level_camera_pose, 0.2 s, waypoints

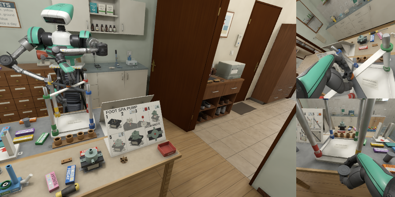R -698 675 1186, 55 82 17, 28 0 -96, 20, tips 15 27 124, 23 62 125, 6 62 125, -10 43 56, -22 42 51. L -532 412 997, -1 100 -1, -89 -1 46, 48, tips 15 -15 124, 24 -78 125, 6 -78 125, -10 -40 66, -22 -39 59. Base. Camera 772, 4 44 90, 100 -8 0
R326669547555582517528500404020t500500500i500500500m500500500r500500500l500500500 L367603499499600499411499546048t500500500i500500500m500500500r500500500l500500500 B500500500

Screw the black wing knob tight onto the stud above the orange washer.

R325669547555582517528501404005t502519495i498489496m499492497 L367603500500600500400500500048t499501500
